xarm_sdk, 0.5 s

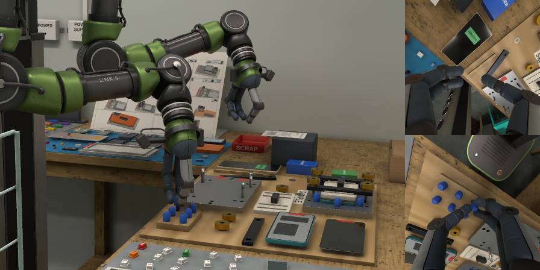R 322 -65 46, 0 0 -100, -60 80 -1, 3, tips 0 -10 145, 12 13 147, -12 8 147. L 366 340 129, 0 0 -100, 68 -73 0, 28, tips 0 23 129, 12 -22 130, -12 -22 130. Base. Camera 669 -1224 411, -25 95 -20, 97 26 3
right.set_servo_cartesian([322.0, -64.7, 45.6, -179.7, -0.1, -142.9])
right.set_gripper_position(23)
right.move_thumb(0.0, -10.3, 145.2)
right.move_index(11.5, 12.5, 146.6)
right.move_middle(-11.5, 8.0, 146.5)
left.set_servo_cartesian([365.8, 340.5, 129.3, 179.9, 0.1, 42.9])
left.set_gripper_position(191)
left.move_thumb(0.0, 23.2, 129.1)
left.move_index(11.5, -22.2, 130.4)
left.move_middle(-11.5, -22.2, 130.4)
base.move(0.0, 0.0, 0.0)

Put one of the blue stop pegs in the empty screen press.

right.set_servo_cartesian([365.0, 2.5, 57.9, -179.7, -0.1, -142.9])
right.set_gripper_position(0)
right.move_thumb(0.0, -7.3, 144.2)
right.move_index(11.5, 9.0, 145.8)
right.move_middle(-11.5, 5.3, 145.4)
left.set_servo_cartesian([365.8, 340.6, 129.2, 179.8, 0.1, 42.9])
left.set_gripper_position(194)
left.move_thumb(0.0, 23.4, 129.2)
left.move_index(11.5, -22.5, 130.6)
left.move_middle(-11.5, -22.5, 130.6)
base.move(0.1, -0.1, 0.0)
